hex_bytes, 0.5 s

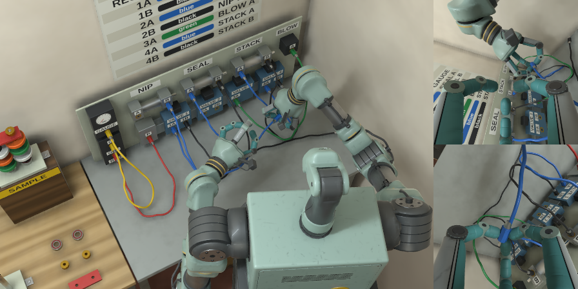R 174 1539 1009, -29 94 16, -58 -30 76, 13, tips 0 -18 132, 11 7 131, -10 6 130. L 83 1448 919, 57 0 82, 61 67 -42, 29, tips 0 23 133, 20 -11 132, -19 -11 132. Base. Camera 1761, -1 86 51, 100 1 0

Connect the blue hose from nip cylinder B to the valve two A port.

83A8EA7837B583B749FF180080D7F08037F37FA8027F37FF8218368147EE809800CB9800800800800800800800800800800800800
